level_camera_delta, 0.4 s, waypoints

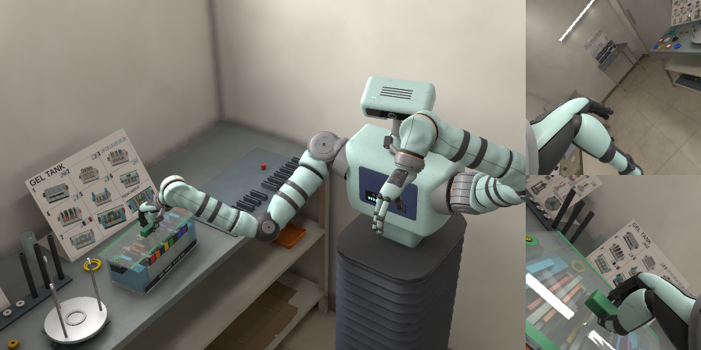R -408 1197 1602, -11 99 6, -85 -12 51, 17, tips 13 22 104, 19 51 105, 3 53 105. L 238 852 1143, 0 100 0, 62 0 78, 81, tips 13 10 103, 18 -89 104, 3 -90 105. Base. Camera 2203, -2 54 84, 100 4 0

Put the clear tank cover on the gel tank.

R501504500500500500485t502517495i499489496m500497499 L500500500
